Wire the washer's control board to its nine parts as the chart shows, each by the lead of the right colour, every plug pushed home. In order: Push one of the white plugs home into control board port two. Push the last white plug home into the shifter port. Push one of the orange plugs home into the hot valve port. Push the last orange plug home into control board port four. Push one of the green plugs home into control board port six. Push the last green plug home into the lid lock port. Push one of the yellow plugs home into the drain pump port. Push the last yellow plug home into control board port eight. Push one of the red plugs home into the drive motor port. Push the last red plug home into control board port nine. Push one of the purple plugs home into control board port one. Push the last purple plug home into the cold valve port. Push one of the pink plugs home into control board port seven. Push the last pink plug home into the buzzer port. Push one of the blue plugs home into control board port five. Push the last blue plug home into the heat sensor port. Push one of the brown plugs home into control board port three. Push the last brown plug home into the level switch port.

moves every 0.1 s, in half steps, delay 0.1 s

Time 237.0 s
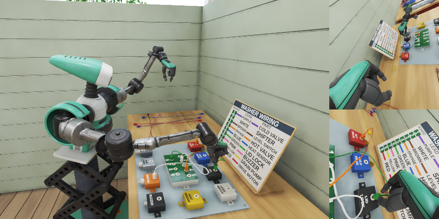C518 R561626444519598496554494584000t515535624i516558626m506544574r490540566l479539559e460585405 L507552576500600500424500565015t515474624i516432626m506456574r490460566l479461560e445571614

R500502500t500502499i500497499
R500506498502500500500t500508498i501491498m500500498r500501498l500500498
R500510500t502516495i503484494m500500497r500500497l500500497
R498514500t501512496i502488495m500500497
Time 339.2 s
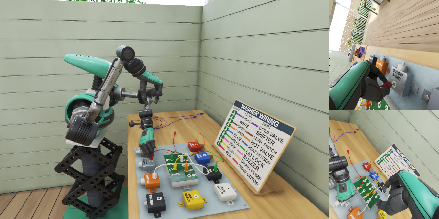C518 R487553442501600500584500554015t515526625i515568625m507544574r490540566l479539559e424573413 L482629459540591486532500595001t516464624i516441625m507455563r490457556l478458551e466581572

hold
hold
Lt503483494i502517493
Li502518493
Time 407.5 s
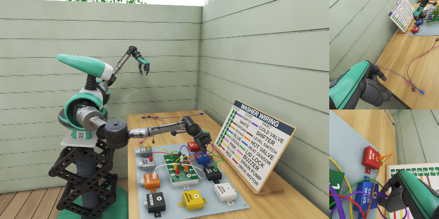C518 R554630476540591486533500594003t516533625i516557626m507545563r490543556l478542551e451586433 L458552648500600500407500536016t515475624i516432625m507457574r490460565l479461560e380565663

R498508500t502512496i502488495
R498510498t502514496i502486495
R500510498t503516495i503484494
R500510498t503518494i503482493l500500499
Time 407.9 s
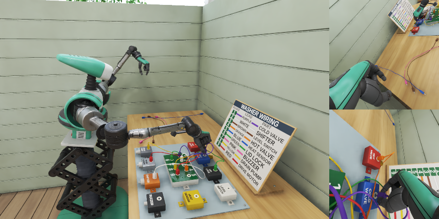C518 R554631476540591486533500594003t516533624i516557625m507545563r490543556l478542551e451587433 L458552648500600500407500536016t515475624i516432625m507457574r490460565l479461560e380565663

R500512498t503519494i503480492
hold
Rt503520493
hold
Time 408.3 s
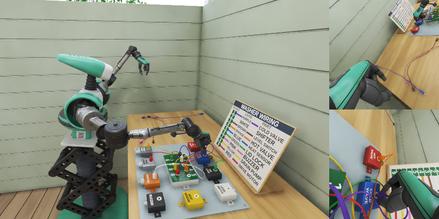C518 R554632476540591486533500594002t516533624i516556625m507545563r490543556l478542550e451587433 L458552648500600500407500536016t515475624i516432625m507457574r490460565l479461560e380565663

hold
R504504499505500515500t502511497i502489496
R507498497510500531500t500501500i500499500e533490539
R507498497513500535500t500499500i500501500
R507494497512500533500t500498500i500501500
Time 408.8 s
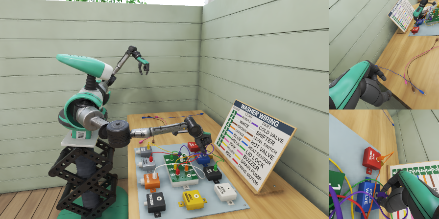C518 R554631476528595490533500595004t516532625i516558626m507545563r490543556l478542550e456586439 L458552648500600500407500536016t515475624i516432625m507457574r490460565l479461560e380565663

R502474498508500520500t500498500i500502500
R498456498t500498500i500502500
R495464497t500496500i499506500m500500502r500499502l500499501
R496484499t499497500m500499507r500498506l501498505
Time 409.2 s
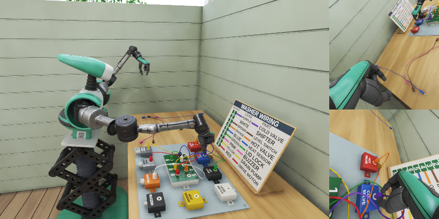C518 R554626476517598495533499595007t516530625i516560626m507545563r490543556l478542550e459583443 L458552648500600500407500536016t515475624i516432625m507457574r490460565l479461560e380565663

R500498500t499500500m500500506r500499504l500498504
Rm500500503r500497504l501499506
Rm500498504r500498504
Rm499498504l501500504
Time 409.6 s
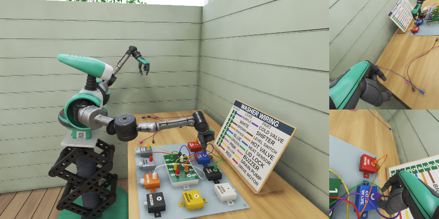C518 R554626476517598495533500595011t515529625i515565626m507544568r490540561l478539556e459583443 L458552648500600500407500536016t515475624i516432625m507457574r490460565l479461560e380565663

Rt500504500i500495500m499500506r500500504
R498498500502500500500t500506500i501493500
R498498498504500499500i501493500m500501502r500501502
R498498498507500497500t500505500i501495500
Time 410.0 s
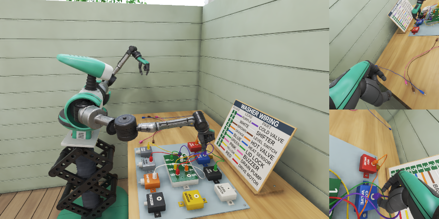C518 R554625476517598495533499595004t515533625i516560626m506543574r490540566l479539559e459583443 L458552648500600500407500536016t515475624i516432625m507457574r490460565l479461560e380565663

R498500498509500498500t500503499i500495499
R498500498509498498500t501509497i502489496m500500498r500500498l500500499
R500502498507498497500t500501499i500498499m500501500r500500499l500500501
Rt500500501i500503501m500500501r499500500
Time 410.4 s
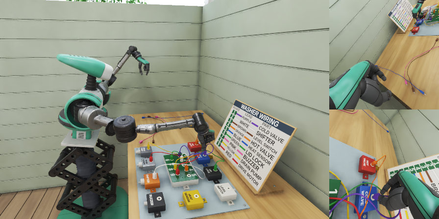C518 R554625476519598501532493595000t516539623i517552624m506543573r490540565l479540559e458585441 L458552648500600500407500536016t515475624i516432625m507457574r490460565l479461560e380565663

R500504500t500499500i500501500m500500501r500500501l500500501
R500508498t500505498i501494498m500500498r500500499l500500498
R500512498t499500500i500501500m500500499r501500500l500499500
R500514500t500499501
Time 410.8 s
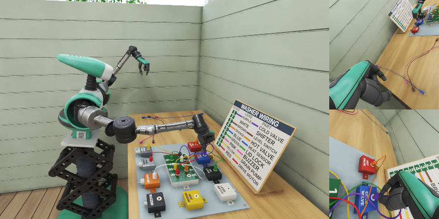C518 R554626476519598502532492594000t515539623i517553625m506544573r490540565l479540559e458585442 L458552648500600500407500536016t515475624i516432625m507457574r490460565l479461560e380565663

R498520498t501503499i500498499l501500500
R500526498t501507498i501493498m500500497r499500497l501501498
R501534496t501508497i501492497
R501534494500500502500t501509497i501491497m500500497l500500497
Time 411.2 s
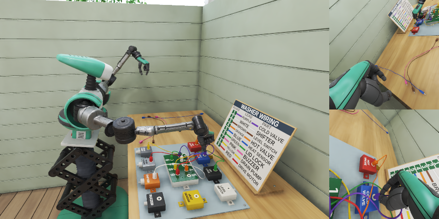C518 R554628476520598503532491594000t515539623i517554625m506544572r490540564l479539558e458586441 L457552648500600500407500536016t515475624i516432625m507457574r490460565l479461560e380565663

R504534493m500500497r500500497l500500498
R503526495m500500497l500500498
Rm500500497r500500497l501501498
hold
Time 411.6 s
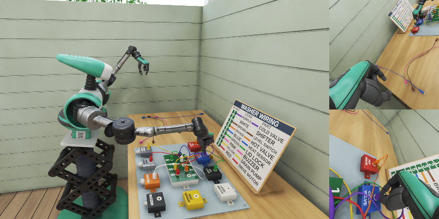C518 R553629476520598503532490594000t514539623i516553625m506544568r490540561l479540555e458587441 L457552648500600500407500536016t515475624i516432625m507457574r490460565l479461560e380565663

Rm500500497r500501497l500501498
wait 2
Rt501507498m500501497r500501498l500501498
R503520496497500504500t501506498i501494498m500500498r500501499l500500499
R502504500495500503500t501499500i500502500m500500502r500500502l500499501
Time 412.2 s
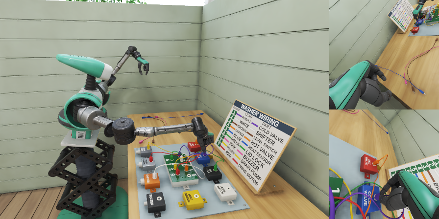C518 R553629476520598503532490594000t514539623i517553625m506545564r490541557l478541552e458587441 L457552648500600500407500536016t515475624i516432625m507457574r490460565l479461560e380565663

R500494502493500505500t501490501i499511501m500499504r500499504l500499503
R500488502493500505500t500487501i498515501m500499509r500499508l501498506
R497474504493500503500t500487501i498515501l501499505
R493456505493500503500t500493500i499507500r500500505l501499504e500472500
